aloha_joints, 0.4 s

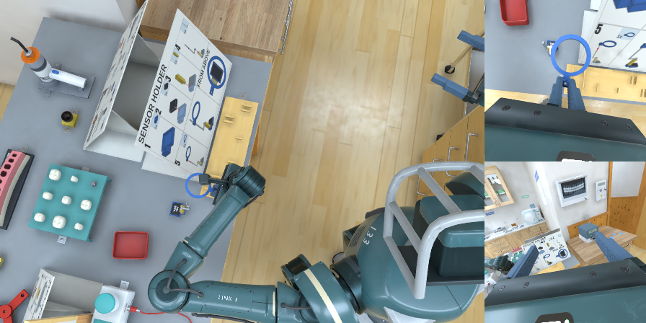R joints 40 63 27 141 -95 77 30, 353 -261 523, 89 45 -7, 46 -89 0, 110. L joints 88 60 -93 126 -117 98 108, 421 286 160, 29 33 -90, 68 -73 -4, 11. Torso joints 445. Base. Camera 138 350 1385, 25 -13 -96, -48 -88 -1
[1.536, 1.040, -1.616, 2.206, -2.043, 1.712, 1.893, 0.10, 0.706, 1.094, 0.479, 2.463, -1.661, 1.351, 0.519, 1.00, 0.445, 0.000, 0.000, 0.000]

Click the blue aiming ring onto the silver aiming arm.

[1.559, 1.260, -1.542, 2.277, -1.909, 1.681, 1.852, 0.00, 0.705, 1.093, 0.479, 2.462, -1.662, 1.351, 0.518, 1.00, 0.445, 0.000, 0.000, 0.000]
